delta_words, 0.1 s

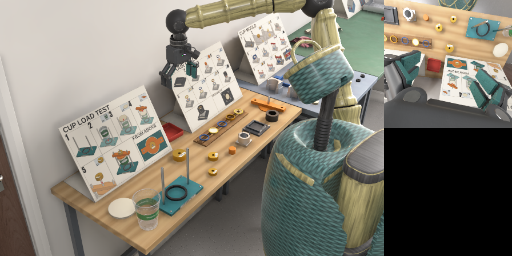R -51 788 1507, 0 100 0, -73 0 -68, 112. Camera 1139, 0 55 83, 100 1 0

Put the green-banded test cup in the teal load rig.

hold
